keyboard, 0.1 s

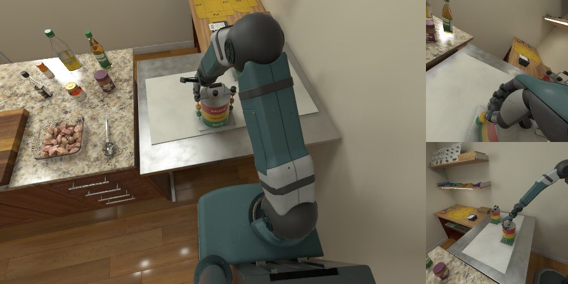R -75 703 620, -22 97 -14, -1 14 99, 19, tips 18 29 124, 24 60 124, 7 67 124. Base. Head -4 62. Camera 934, 0 88 47, 100 0 0

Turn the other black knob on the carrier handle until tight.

> z14 thumb -1 -5 1 index 0 7 1 middle 0 5 1
